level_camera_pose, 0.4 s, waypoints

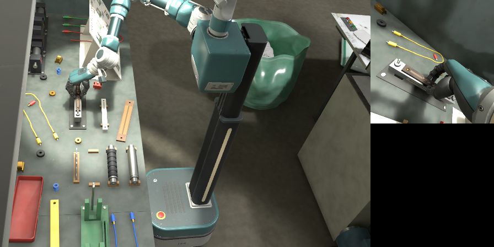R -216 1316 1353, -3 100 1, -99 -3 -16, 16, tips 15 32 124, 24 62 126, 7 63 126, -10 40 65, -21 39 59. Base. Camera 1389, 13 72 69, 98 -18 0
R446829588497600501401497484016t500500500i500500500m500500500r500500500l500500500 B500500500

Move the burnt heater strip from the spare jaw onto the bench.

R446827588497600501401497484000t502523491i498486495m499485494r500500495l501500496
